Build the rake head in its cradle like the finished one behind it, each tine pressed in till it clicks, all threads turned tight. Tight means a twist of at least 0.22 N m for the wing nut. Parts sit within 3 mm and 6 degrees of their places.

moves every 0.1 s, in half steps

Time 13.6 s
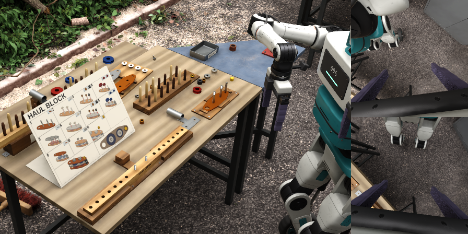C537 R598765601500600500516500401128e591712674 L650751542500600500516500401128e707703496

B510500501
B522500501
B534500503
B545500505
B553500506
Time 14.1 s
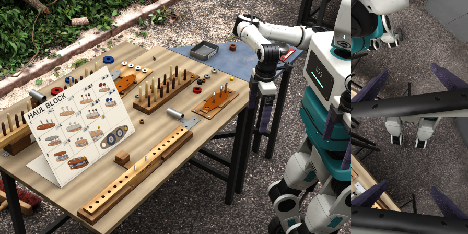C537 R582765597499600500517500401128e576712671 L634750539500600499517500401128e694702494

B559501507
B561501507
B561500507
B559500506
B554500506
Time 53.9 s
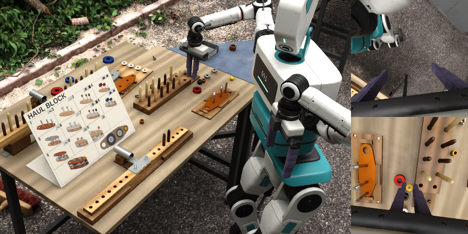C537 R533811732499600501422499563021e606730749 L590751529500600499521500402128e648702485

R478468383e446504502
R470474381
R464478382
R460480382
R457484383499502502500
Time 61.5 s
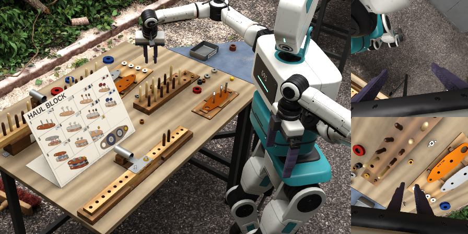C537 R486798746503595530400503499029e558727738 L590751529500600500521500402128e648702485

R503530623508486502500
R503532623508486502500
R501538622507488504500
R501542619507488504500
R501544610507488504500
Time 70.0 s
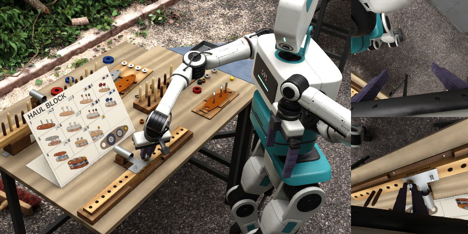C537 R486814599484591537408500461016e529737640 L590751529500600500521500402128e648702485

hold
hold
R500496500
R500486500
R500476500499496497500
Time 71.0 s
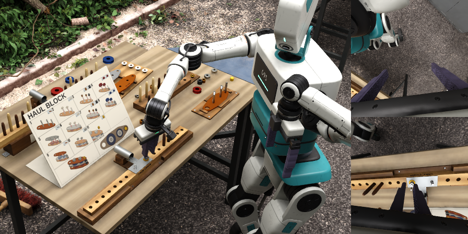C537 R489809597490597522426507434021e525733649 L590751529500600500521500402128e648702485

R526504487473436474500
R527504485471434477500
R521502487475442484500
R510500494487468491500
hold
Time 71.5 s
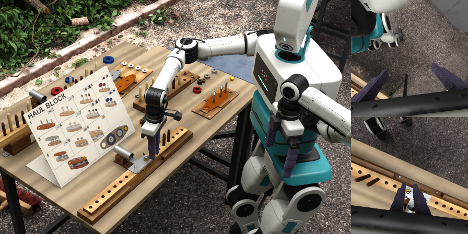C537 R494809594500600500464500407021e522736664 L590750529500600500521500402128e648702485

hold
hold
R502512501500502500479
R498522499
R483516486
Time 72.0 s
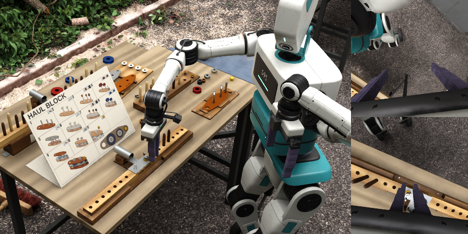C537 R494812594500600500463500407015e522737663 L590751529500600500521500402128e648702485

R465504476
R458500486
R455500503
R456500514
R458500522
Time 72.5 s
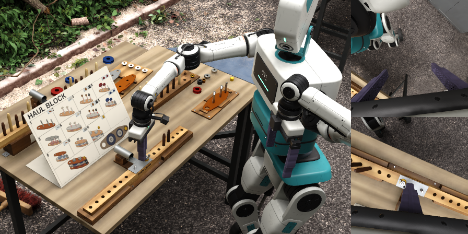C537 R482812593501600500463500407000e524737655 L590751529500600500521500402128e648702485

R480500532
R500500541
R512500545
R522500544
R535502519
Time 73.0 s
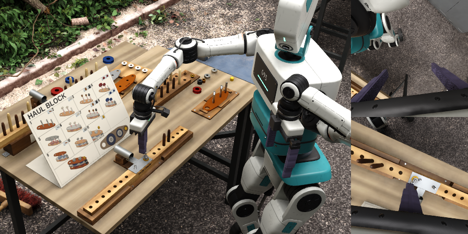C537 R484812603500600500463500407000e522737667 L590750529500600500521500402128e648702485

R542502498
R545502484
R542502478
R523500467
R503500458
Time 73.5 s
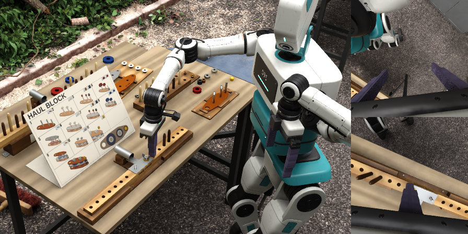C537 R492813598500600501463500407000e522737667 L590750529500600500521500402128e648702485

R488500455
R478500456
R466500479
R459500500
R455500516
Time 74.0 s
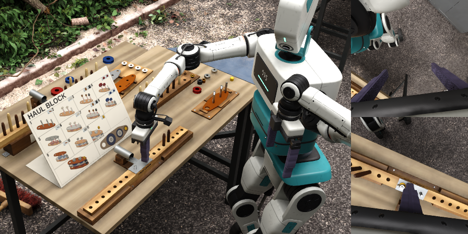C537 R485813592501600500464500407000e524737655 L590751529500600499521500402128e648702485

R458500522
R479500534
R499500543
R512500545
R522502542
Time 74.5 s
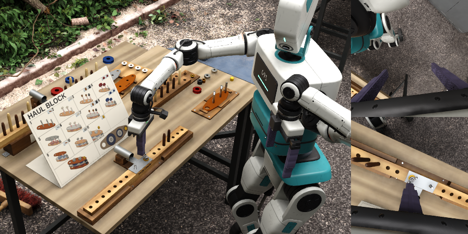C537 R483813601500600500463500407000e522737664 L590751529500600500521500402128e648702485

R534502521
R542500498
R544500486
R542500478
R523500467
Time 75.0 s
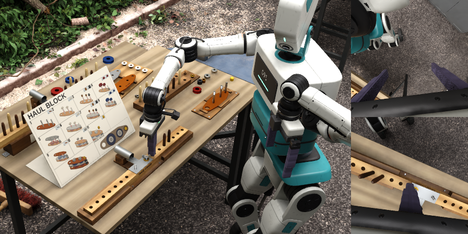C537 R493813599500600500463500407000e522737669 L590750529500600500521500402128e648702485

R503500458
R488500455
R478500456
R466500479
R459502500
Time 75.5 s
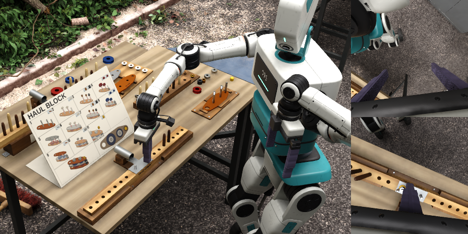C537 R487813591501600500464501407000e523738656 L590751528500600500521500402128e648702485

R455502516
R458500522
R477500533
R499500543
R513500546
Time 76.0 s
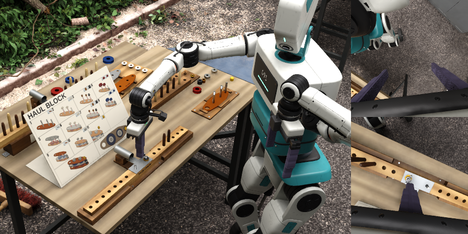C537 R482813599500600500464500407000e523737660 L590751528500600500521500402128e648702485

R522500542
R535500519
R541502500
R544502486
R542502478
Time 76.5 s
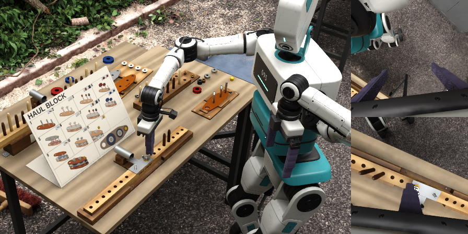C537 R491813601500600500463500407000e522737669 L590751529500600500521500402128e648702485

R523500467
R503500458
R488500455
R478500456
R464500478
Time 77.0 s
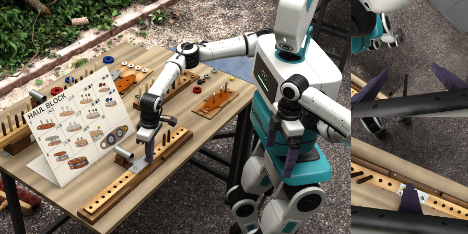C537 R489813591501600500464501407000e523738658 L590751528500600500521500402128e648702485

R458500502
R455500516
R457498520
R473490512
R487480502
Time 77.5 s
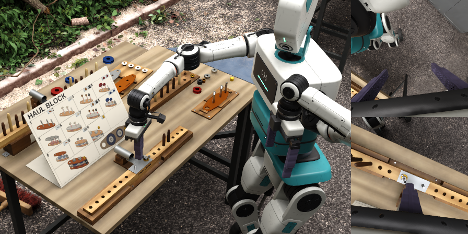C537 R480812594501600500463500407000e524737655 L590751529500600500521500402128e648702485

R496484498
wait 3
R500500500500500500540
R500500500500500500540
R500500500500500500540
R500500500500500500540
R500500500500500500540
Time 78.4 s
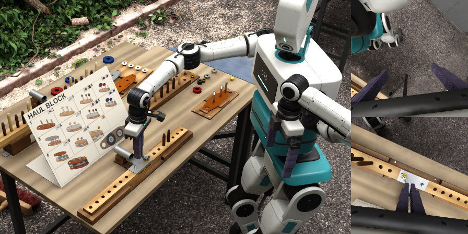C537 R480810594500600500463500407017e524736654 L590751529500600500521500402128e648702485

R500500500500500500524
hold
hold
R504500502500498500500
R525500512500494500500
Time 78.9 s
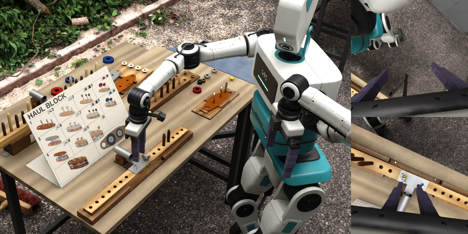C537 R481810594500600500465500406041e524736655 L590751529500600500521500402128e648702485

R547502522500490500500
R536514518
R512524507
R503524499
R501518498
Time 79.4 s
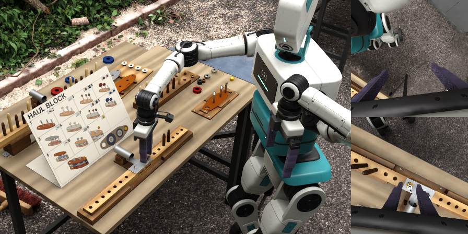C537 R487815597500600500468500405041e522738663 L590751529500600500521500402128e648702485

R500510500
hold
hold
R500500500500500500460
hold
hold
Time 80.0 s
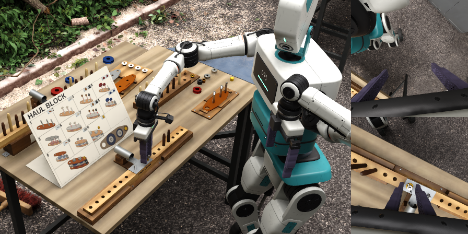C537 R487816597500600500468500405024e523739662 L590751529500600500521500402128e648702485

hold
hold
hold
R500500500500508500500
R500500500500548500500
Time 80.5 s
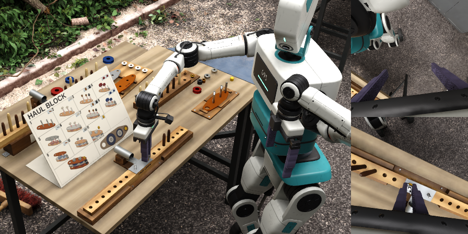C537 R487816597500600500461500408014e523739662 L590751529500600500521500402128e648702485

R500500500500592500500
R500500500500610500500
R500500500500612500500
R500500500500614500500
R500500500500614500500
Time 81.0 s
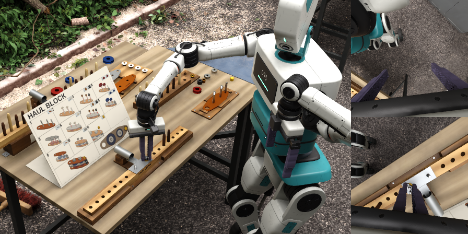C537 R487816597500600499401500488014e523740663 L590751529500600500521500402128e648702485

R500500500501614498500
R500500500501614498500
R500500500502614501500
R500500500502614501500
R500500500501614498500
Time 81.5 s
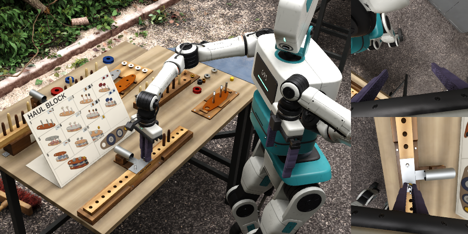C537 R487816597500600500444500583014e523741663 L590751529500600500521500402128e648702485

R500500500501614498500
R500500500500614500500
R500500500500612500500
R500500500500612500500
R500500500500614500500
